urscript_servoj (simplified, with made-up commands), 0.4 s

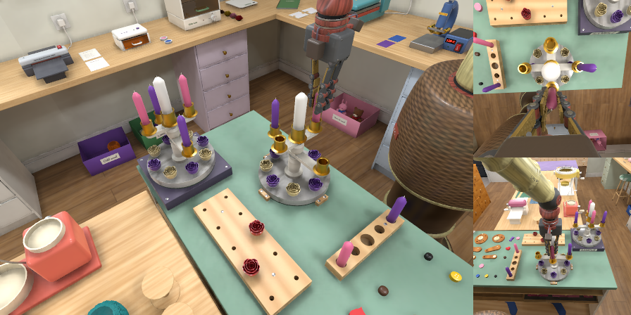R joints -25 0 33 103 0 43 -26, 462 201 247, 0 0 -100, 78 -63 0, 18. Torso joints 279. Camera 468 812 639, 25 -67 -70, -96 -28 -7
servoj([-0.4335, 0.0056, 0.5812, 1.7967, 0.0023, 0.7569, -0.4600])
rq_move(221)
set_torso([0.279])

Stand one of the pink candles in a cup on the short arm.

servoj([-0.4335, 0.0163, 0.5883, 1.7937, 0.0021, 0.7423, -0.4598])
rq_move(199)
